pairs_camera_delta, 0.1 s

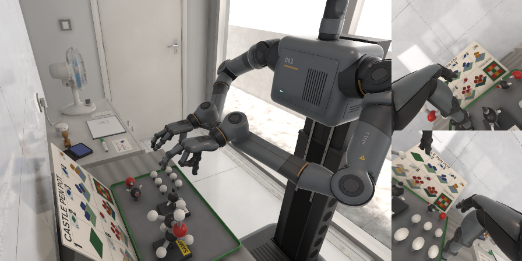R -110 74 1006, -44 86 25, -78 -23 -58, 96, tips 17 -13 122, 29 106 123, 6 107 125, -13 40 67. L -49 116 793, -45 87 21, 79 27 55, 96, tips 17 13 122, 29 -106 123, 6 -107 125, -13 -40 67. Base. Camera 1481, 2 -88 -47

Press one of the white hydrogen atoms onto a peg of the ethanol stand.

R: position x=+0 y=+0 z=+0 thumb thumb_x=+0 thumb_y=+0 thumb_z=+0 index index_x=+0 index_y=+0 index_z=+0 middle middle_x=+0 middle_y=+0 middle_z=+0 ring ring_x=+0 ring_y=+0 ring_z=+0 | L: position x=+2 y=+3 z=+4 rotation rx=+1.5 ry=-0.7 rz=-0.7 thumb thumb_x=+0 thumb_y=+0 thumb_z=+0 middle middle_x=+0 middle_y=+0 middle_z=+0 ring ring_x=+0 ring_y=+0 ring_z=+0 | base forward=+0 left=+0 turn_left=+0.0
